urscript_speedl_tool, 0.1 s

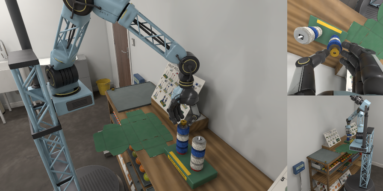R 166 501 710, -1 100 0, -72 0 70, 35, tips 0 -30 176, 30 27 178, 0 28 178, -30 27 178. Base. Camera 740, -2 45 89, 100 5 0

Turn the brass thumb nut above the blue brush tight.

speedl(in_tool([-0.004, -0.012, -0.009, 0.00, 0.00, 0.14]), a=5)
rq_move(201)
set_thumb([0.000, 0.012, 0.009])
set_index([0.000, -0.016, 0.002])
set_middle([0.000, -0.026, -0.001])
set_ring([0.000, -0.011, 0.011])
set_base([0.000, 0.000, 0.00])
